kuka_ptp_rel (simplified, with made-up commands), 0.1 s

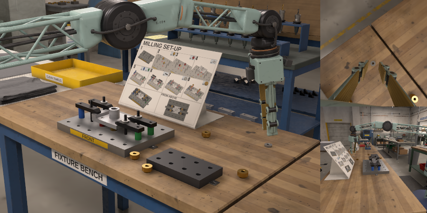R joints 21 77 21 -4 73 25, 1110 -432 926, 11 -11 -99, -71 -70 0, 43. Torso joints 159. Camera -124 -1056 1436, 70 63 -32, 67 -74 1

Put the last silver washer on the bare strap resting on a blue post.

PTP_REL {A1 -0.01, A2 0.39, A3 -0.44, A4 0.00, A5 0.09, A6 0.00}
